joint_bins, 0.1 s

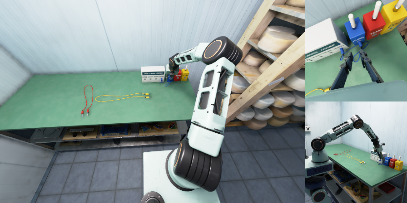R joints 27 57 34 80 -55 30 38, 741 -78 106, 46 -5 -89, -13 -99 -2, 27. Torso joints 406. Base. Head -4 52. Camera -5 129 716, 61 -4 -79, -7 -100 0

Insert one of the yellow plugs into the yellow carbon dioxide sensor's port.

116 121 117 135 126 127 153 49 128 128 128 128 128 128
